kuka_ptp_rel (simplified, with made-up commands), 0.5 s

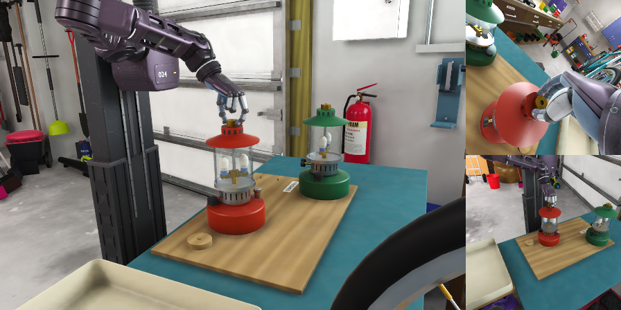R joints 114 59 -125 134 51 -64 85, 443 -174 1111, -1 0 -100, 100 3 -1, 26, tips 13 19 104, 21 58 106, 4 58 105, -9 35 47, -18 35 43. Torso joints 804. Base. Camera 870 -968 1281, -46 84 -28, 88 47 -4

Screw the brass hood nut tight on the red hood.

PTP_REL {A1 2.97, A2 3.32, A3 -4.08, A4 -13.91, A5 43.83, A6 23.18, A7 -81.01}
GRIP(28.2)
SET_index({index_x 0.0, index_y 1.3, index_z 0.0})
SET_ring({ring_x 0.2, ring_y -0.2, ring_z 2.2})
SET_little({little_x 0.2, little_y 0.0, little_z 1.2})
